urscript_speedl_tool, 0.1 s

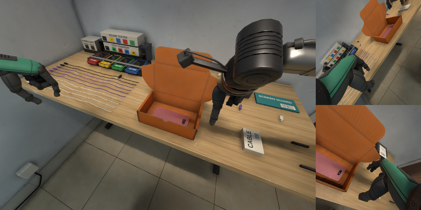R 172 268 248, 3 100 -7, 48 4 88, 79, tips 15 -1 124, 24 93 126, 6 94 125, -10 40 66, -22 39 59. L -329 238 274, 1 100 0, -74 1 -67, 18, tips 15 -24 124, 15 -71 126, 6 -43 74, -10 -41 66, -22 -39 60. Base. Head 0 31. Camera 1197, 0 71 71, 100 0 0

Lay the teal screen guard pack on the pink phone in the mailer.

speedl(in_tool([-0.236, 0.146, 0.007, 0.03, -0.13, -0.06]), a=5) # right
rq_move(46) # right
set_thumb([0.000, 0.000, 0.000]) # right
set_index([0.000, 0.000, 0.000]) # right
set_middle([0.000, 0.000, 0.000]) # right
set_ring([0.000, 0.000, 0.000]) # right
set_little([0.000, 0.000, 0.000]) # right
speedl(in_tool([0.000, 0.000, 0.000, 0.00, 0.00, 0.00]), a=5) # left
rq_move(207) # left
set_thumb([0.000, 0.000, 0.000]) # left
set_index([0.000, 0.000, 0.000]) # left
set_middle([0.000, 0.000, 0.000]) # left
set_ring([0.000, 0.000, 0.000]) # left
set_little([0.000, 0.000, 0.000]) # left
set_base([0.000, 0.000, 0.00])
set_head([0.00, 0.00])
